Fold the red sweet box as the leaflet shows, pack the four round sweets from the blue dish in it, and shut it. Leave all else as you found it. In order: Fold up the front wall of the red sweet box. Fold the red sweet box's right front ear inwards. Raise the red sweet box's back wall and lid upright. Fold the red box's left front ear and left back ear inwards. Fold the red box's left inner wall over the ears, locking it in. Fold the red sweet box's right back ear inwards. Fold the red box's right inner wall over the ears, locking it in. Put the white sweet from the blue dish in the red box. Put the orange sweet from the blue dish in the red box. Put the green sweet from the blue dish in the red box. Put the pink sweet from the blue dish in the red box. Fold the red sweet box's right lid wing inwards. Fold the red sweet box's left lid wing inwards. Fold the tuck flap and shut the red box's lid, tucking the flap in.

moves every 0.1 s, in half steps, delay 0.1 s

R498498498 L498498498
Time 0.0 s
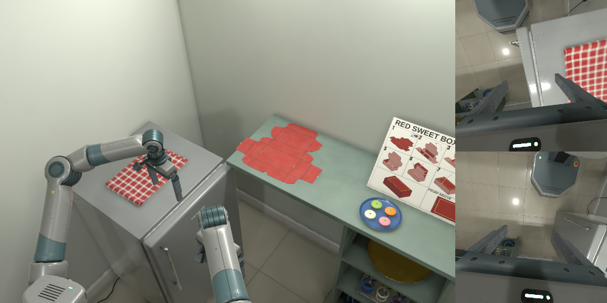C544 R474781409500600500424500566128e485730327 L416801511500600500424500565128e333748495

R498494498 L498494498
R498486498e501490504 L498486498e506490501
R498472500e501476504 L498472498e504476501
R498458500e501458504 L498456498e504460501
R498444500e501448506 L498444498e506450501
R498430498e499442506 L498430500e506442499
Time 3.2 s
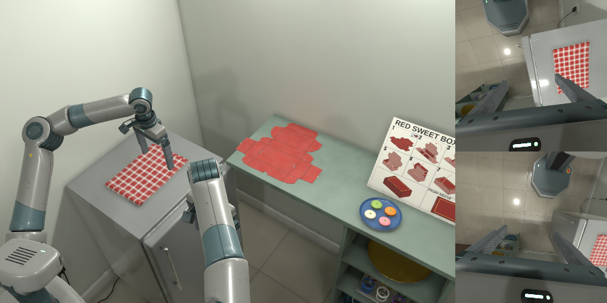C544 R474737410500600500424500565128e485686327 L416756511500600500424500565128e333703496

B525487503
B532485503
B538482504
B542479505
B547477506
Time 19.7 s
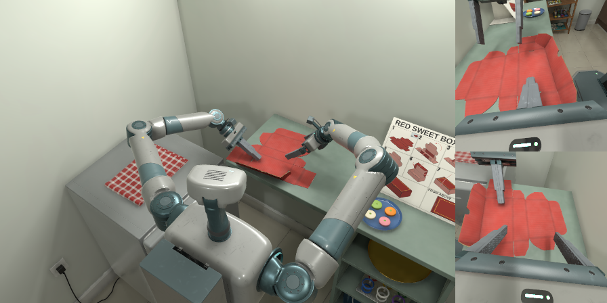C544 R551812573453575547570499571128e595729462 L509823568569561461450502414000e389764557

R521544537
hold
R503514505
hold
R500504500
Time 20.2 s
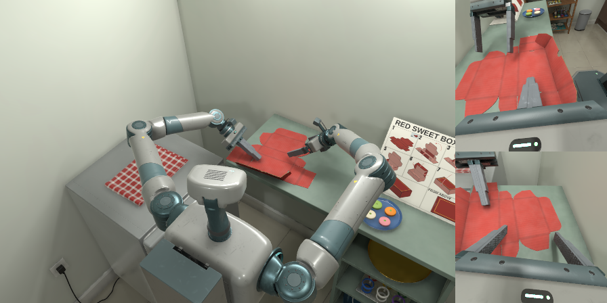C544 R554818579452571551576504565128e596741465 L509823568569561461450502414000e389764557

hold
hold
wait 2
R501502504
R501504504
R501504506
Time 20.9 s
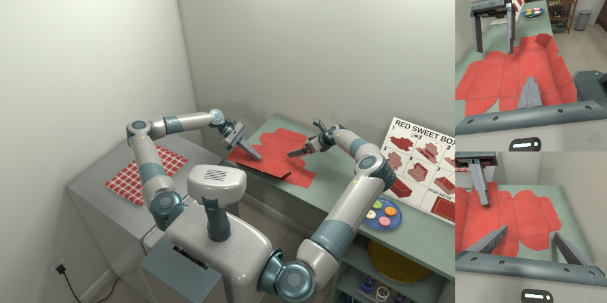C544 R554819579452571552576504565128e596741465 L509823568569561461450502414000e389764557

hold
hold
hold
R498512500
R497522497500500502500
R495528495
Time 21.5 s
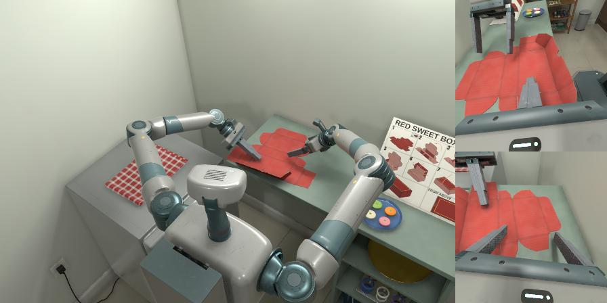C544 R554819579452571552576504565128e596741466 L509823568569561461450502414000e389764557

R495526495
R495518495
R491510494
R490510492
R486508487
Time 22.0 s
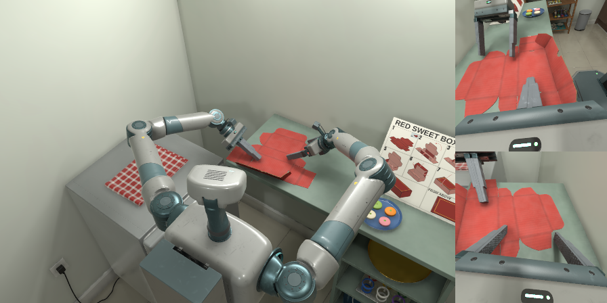C544 R554822579452570553576503565128e597743465 L509823568569561461450502414000e389764557

R488504489
R490500492
R491494494
R492486492
R492478492496496501500
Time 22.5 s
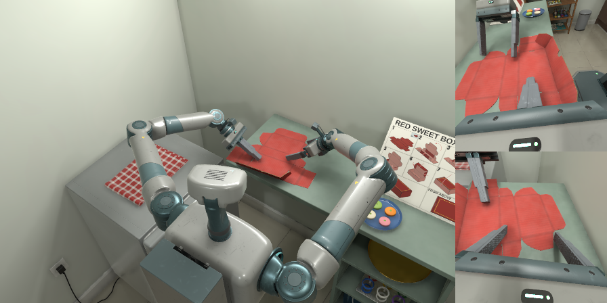C544 R553822578452570553576503565128e597742465 L509823569569561461450501414000e389764557

R490476490
R490474490
R488474487498496502500
R488478487
R489482485497494503500
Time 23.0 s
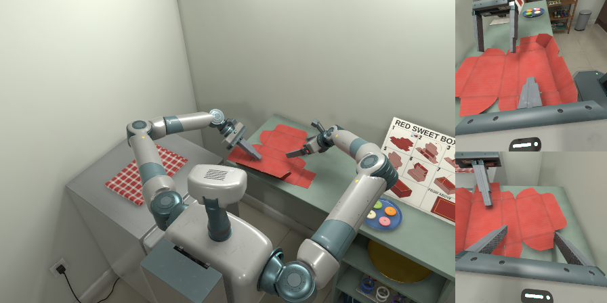C544 R553817577452571552576503565128e597738464 L509823569569561461450502414000e389764557

R489484485
R489484485495494503500
R487484485495494503500
R487484483495492503500
R484480478495490503500
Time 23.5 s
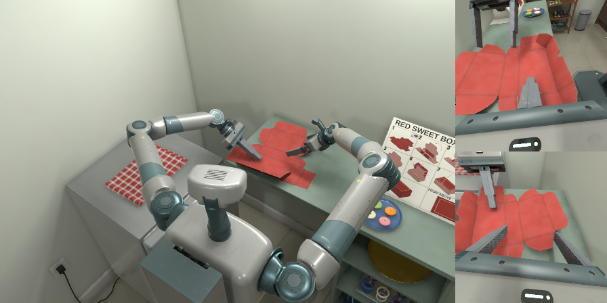C544 R552813575451570551574503567128e597736462 L509823569569561461450502414000e389764557

R486480479495490503500
R495492497490494510500e493516513
R506514520482498517500e480550535
R514544540476504525500e467586556
R516562547473510529500
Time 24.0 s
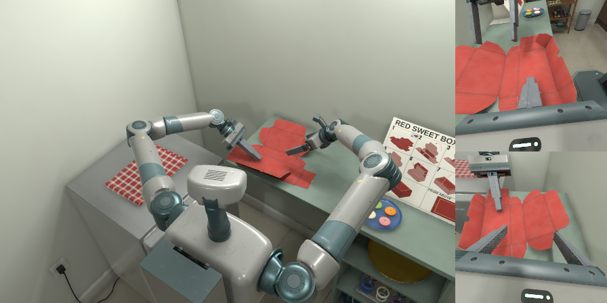C544 R552810574447571547571507570128e597736462 L509823568569561461450502414000e389764557

R516552538478510524500
hold
R504512509
hold
hold
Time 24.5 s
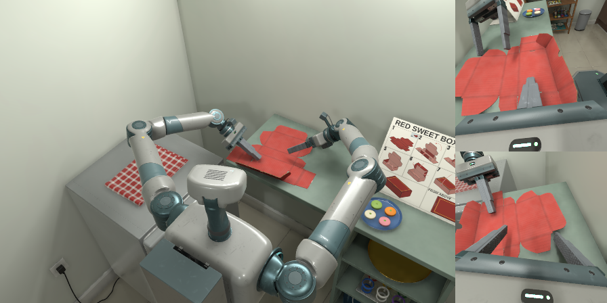C544 R554818580439568540572526564128e592750471 L509823569569561461450502414000e389764557

hold
R497502487500502502500
R491498476498504502500
R488478469495502505500
R488458469494498507500
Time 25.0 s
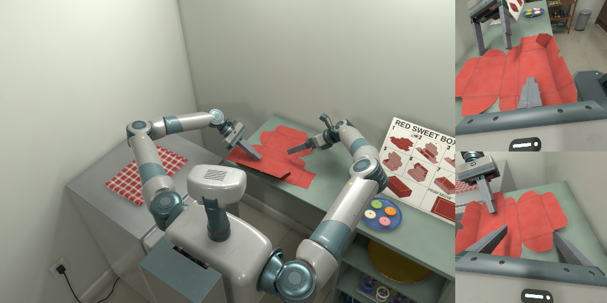C544 R553818578439568541573527563128e593749470 L509823569569561461450502414000e389764557

R481448463496490507500
R470454450496482507500
R452492436499472506500
R437528431501464506500
R433548432501460506500
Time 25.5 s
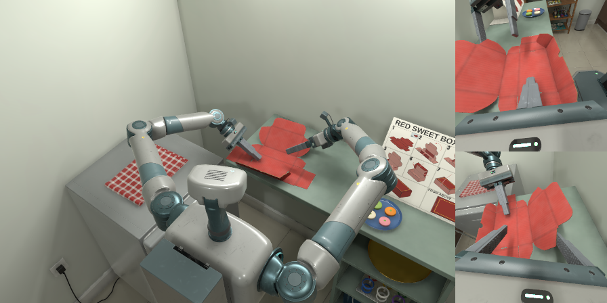C544 R549810570434566536566529569128e597743465 L509823568569561461450502414000e389764557

R436544439501460506500e500542508
R451516452501472506500e501520504
R463490463503484507500e508498493
R465472464505492505500
R465464455507498504500
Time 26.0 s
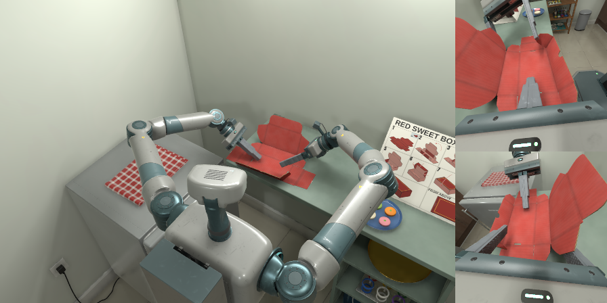C544 R539815560426563523551530581128e599748464 L509823569569561461450501414000e389764557

R454474437517500498500
R446488421526500491500
R454512429537500488500
R471528455542500487500
R494548489540500494500
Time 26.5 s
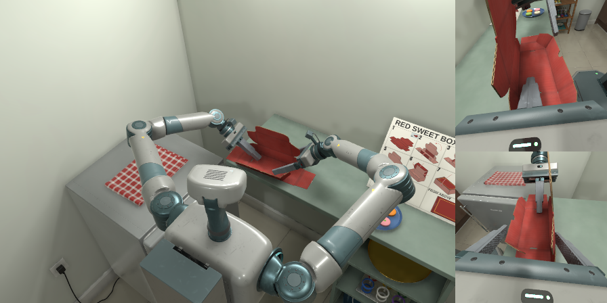C544 R531812548429562534552514584128e607740453 L509823568569561461450502414000e389764557

R510562512530500502500
R517562524519500508500
R517552526509500506484e510574502
R514534519e501540506
R508518512
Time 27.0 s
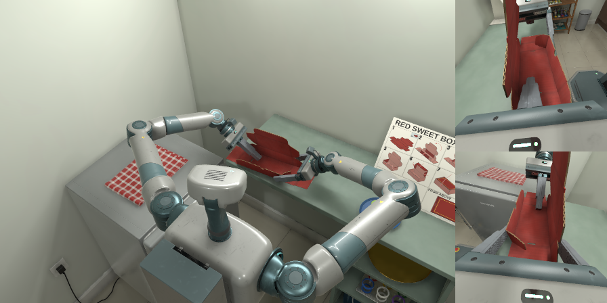C544 R532822550429554544552499585112e613753449 L509823568569561461450502414000e389764557

hold
hold
hold
R503504505498500500490
R503504505500500500490
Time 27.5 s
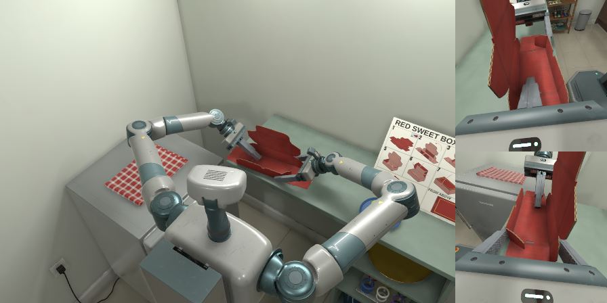C544 R532823550428554544552500585112e613755449 L509823568569561461450502414000e389764557

R502504502500500500495
hold
hold
hold
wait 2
L484514488501502513500
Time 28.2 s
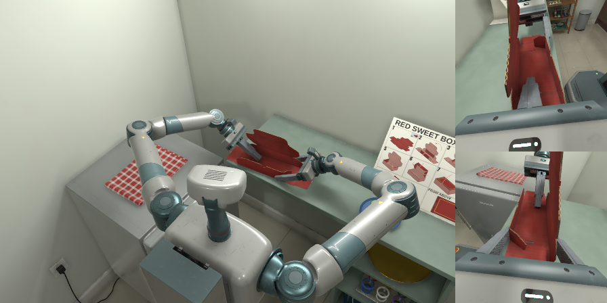C544 R532823550428554544552500585103e613755449 L509823568569561461450502414000e389764557

Re500502500 L474480480499504512500e489470495
L469444475499506512500
L475408474
L487382477
L496378481
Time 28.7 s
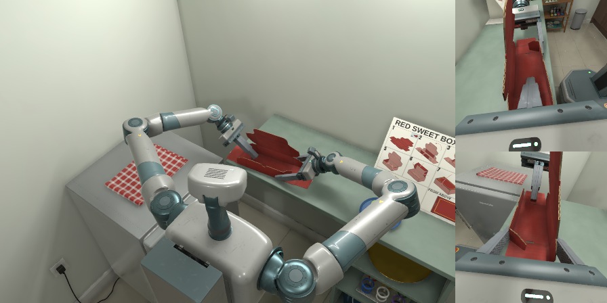C544 R533823551428554544552500586103e614755449 L505815565565564459448498415000e386760556

L505378485
L512384492e516450501
L525410518e540460513
L538440549e563470522
L551468575
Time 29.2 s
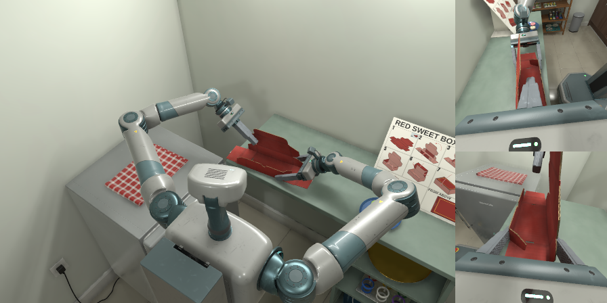C544 R533823551428554544552500585103e613755449 L507793565564565459448498415000e386751555

L557484586
L559498588
L548508582
L504512548
L451510508e471506494
